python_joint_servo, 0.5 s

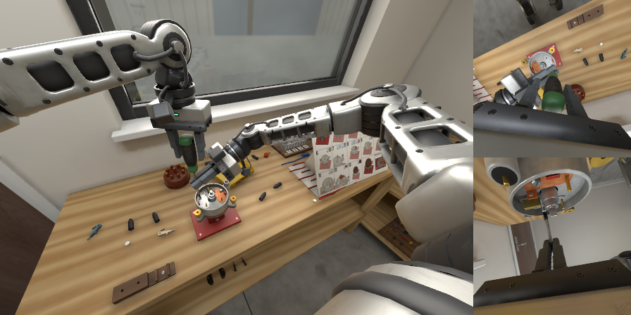R joints 96 50 -118 97 -12 44 82, 437 -73 181, -8 90 -43, -100 -8 0, 6. L joints 104 -2 -85 70 -78 99 -143, 437 -76 282, 0 0 -100, 59 81 0, 46. Torso joints 479. Base. Head -27 38. Camera 117 -39 505, 71 -35 -61, -45 -89 0
right.servo_j([1.673, 0.868, -2.051, 1.696, -0.210, 0.769, 1.434])
right.gripper.move(0.006)
left.servo_j([1.808, -0.036, -1.487, 1.224, -1.370, 1.720, -2.488])
left.gripper.move(0.046)
torso.move(0.479)
base.move(0.000, 0.000, 0.000)
head.move(-0.465, 0.662)

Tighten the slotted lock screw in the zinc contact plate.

right.servo_j([1.670, 0.868, -2.049, 1.696, -0.208, 0.768, 1.432])
right.gripper.move(0.007)
left.servo_j([1.859, -0.033, -1.558, 1.225, -1.299, 1.670, -1.450])
